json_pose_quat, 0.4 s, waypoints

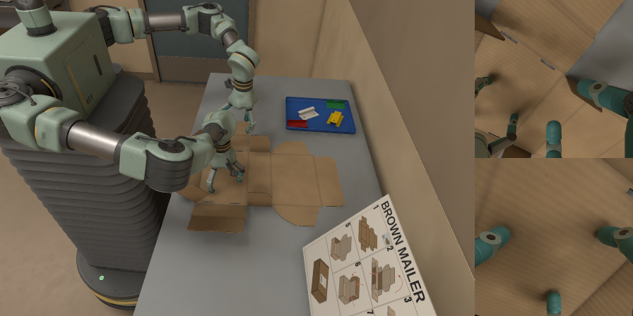R 464 -34 17, -1 0 -100, -100 -6 1, 100, tips 0 -58 146, 50 29 146, -50 29 147. L 516 125 132, -1 0 -100, 35 94 0, 106, tips 0 36 146, 96 -56 128, -31 -18 146. Base. Camera 582 -693 802, -7 70 -72, 99 10 0
{"right": {"position": [0.464, -0.034, 0.017], "rotation": [0.003, 0.728, -0.686, -0.003], "gripper": 0.100, "thumb": [0.000, -0.058, 0.146], "index": [0.050, 0.029, 0.146], "middle": [-0.050, 0.029, 0.147]}, "left": {"position": [0.516, 0.125, 0.132], "rotation": [0.006, -0.179, -0.984, 0.001], "gripper": 0.106, "thumb": [0.000, 0.036, 0.146], "index": [0.096, -0.056, 0.128], "middle": [-0.031, -0.018, 0.146]}, "base": [0.000, 0.000, 0.000]}

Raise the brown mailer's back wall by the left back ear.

{"right": {"position": [0.462, -0.035, 0.007], "rotation": [-0.002, 0.731, -0.682, 0.000], "gripper": 0.102, "thumb": [0.000, -0.059, 0.146], "index": [0.051, 0.027, 0.148], "middle": [-0.051, 0.035, 0.147]}, "left": {"position": [0.576, 0.132, 0.120], "rotation": [0.002, -0.179, -0.984, 0.001], "index": [0.098, -0.057, 0.127], "middle": [-0.031, -0.018, 0.147]}}
